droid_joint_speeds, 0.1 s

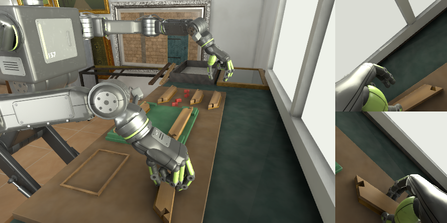R joints 57 46 -53 78 -123 60 -165, 619 -310 38, 0 0 -100, 99 16 0, 29, tips 15 24 125, 24 68 125, 6 68 125, -10 40 66, -22 39 60. L joints 89 39 -88 71 68 -60 36, 664 247 129, 0 0 -100, -100 2 0, 43, tips 15 -18 124, 23 -75 125, 6 -76 125, -10 -40 66, -22 -39 59. Torso joints 386. Base. Camera 728 -652 368, -28 87 -41, 95 31 0

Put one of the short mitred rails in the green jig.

[0.00, 0.00, 0.00, 0.00, 0.00, 0.00, 0.00, 0.88, 0.006, 0.057, -0.022, 0.000, -0.030, -0.008, -0.005, -0.030, -0.012, 0.000, 0.000, 0.000, 0.000, 0.000, 0.000, 0.00, 0.00, 0.00, 0.00, 0.00, 0.00, 0.00, 0.55, 0.000, 0.000, 0.000, 0.000, 0.000, 0.000, 0.000, 0.000, 0.000, 0.000, 0.000, 0.000, 0.000, 0.000, 0.000, 0.000, 0.000, 0.000, 0.00]
